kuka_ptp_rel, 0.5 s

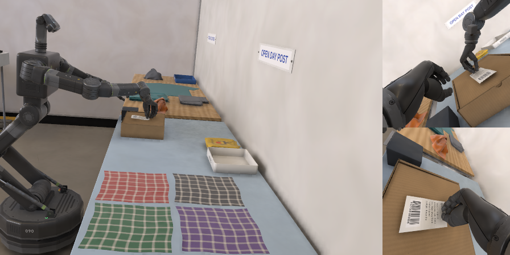R joints 81 9 -72 40 93 -59 -40, 659 -23 99, 2 3 -100, 47 88 4, 4, tips 13 38 124, 21 57 126, 4 56 125, -13 57 122, -28 59 109. L joints 54 46 -68 130 -9 -67 74, 506 103 181, 66 -14 -74, -72 16 -67, 16, tips 15 -31 124, 21 -62 125, 4 -63 125, -12 -62 121, -27 -65 109. Torso joints 279. Base. Camera 666 -2190 674, 12 95 -28, 99 -10 10

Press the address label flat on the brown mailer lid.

R: PTP_REL {A1 0.98, A2 -0.84, A3 1.77, A4 -2.21, A5 2.29, A6 -4.13, A7 -7.02}
R: GRIP(31.2)
R: SET_thumb({thumb_x 3.1, thumb_y -16.7, thumb_z 0.3})
R: SET_index({index_x 0.0, index_y 11.6, index_z -0.1})
R: SET_middle({middle_x 0.0, middle_y 10.9, middle_z 0.0})
R: SET_ring({ring_x 0.0, ring_y 8.9, ring_z 0.1})
R: SET_little({little_x -0.2, little_y 7.5, little_z 0.3})
L: PTP_REL {A1 -0.02, A2 0.01, A3 -0.01, A4 0.16, A5 -0.06, A6 -0.13, A7 -0.01}
L: GRIP(16.2)
